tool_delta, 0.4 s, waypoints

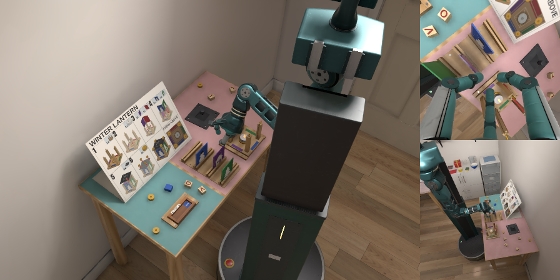R 69 1317 1085, -28 94 18, 26 -10 96, 30, tips 0 -23 153, 21 12 152, -20 11 152. Base. Camera 1469, 1 78 63, 100 -1 0

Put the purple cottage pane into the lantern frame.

R504470504499466581501i500500500m500500499 B500500500
